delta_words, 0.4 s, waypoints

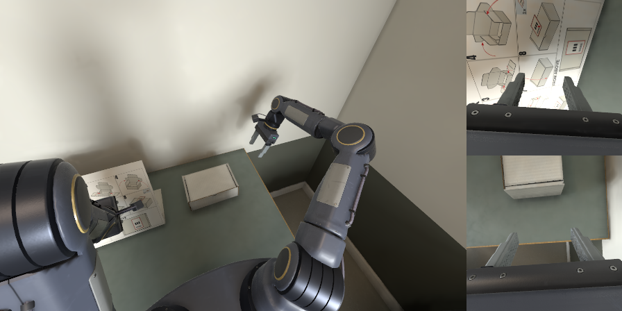R 106 592 593, -39 91 -14, -35 0 94, 80. L -403 594 279, -35 80 50, 28 59 -75, 58. Base. Camera 788, 0 73 68, 100 0 0

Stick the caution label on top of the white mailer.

R right 0 L left 98 up 21 near 40 tipaway 6 ccw 1 tipleft 5 B500500500
